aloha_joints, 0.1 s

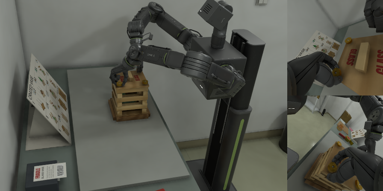R joints 125 54 -109 120 126 -56 -24, 405 -104 1059, 0 -2 -100, 14 99 -2, 32, tips 12 17 105, 20 61 105, 6 62 105, -8 34 54, -18 33 49. L joints 127 28 -116 103 98 -48 39, 525 18 1055, -1 2 -100, -81 59 2, 21, tips 13 -22 104, 20 -54 105, 5 -56 105, -8 -34 52, -17 -33 47. Torso joints 664. Base. Camera 769 1274 1788, -24 -82 -53, -97 25 5
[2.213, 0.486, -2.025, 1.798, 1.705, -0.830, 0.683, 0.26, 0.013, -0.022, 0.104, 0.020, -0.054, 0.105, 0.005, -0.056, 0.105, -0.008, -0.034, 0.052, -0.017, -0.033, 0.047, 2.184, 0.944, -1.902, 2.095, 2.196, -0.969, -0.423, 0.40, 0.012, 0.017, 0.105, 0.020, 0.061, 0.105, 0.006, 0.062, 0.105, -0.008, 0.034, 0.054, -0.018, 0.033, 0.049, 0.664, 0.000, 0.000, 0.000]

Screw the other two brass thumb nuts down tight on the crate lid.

[1.938, 0.551, -1.744, 1.581, 2.087, -0.981, -0.354, 0.08, 0.014, -0.032, 0.101, 0.019, -0.049, 0.104, 0.005, -0.048, 0.103, -0.008, -0.034, 0.051, -0.017, -0.033, 0.045, 1.993, 0.820, -1.753, 1.863, 2.449, -1.292, -1.105, 0.40, 0.013, 0.017, 0.105, 0.020, 0.061, 0.105, 0.006, 0.062, 0.105, -0.008, 0.034, 0.055, -0.018, 0.032, 0.049, 0.664, 0.000, 0.000, 0.000]
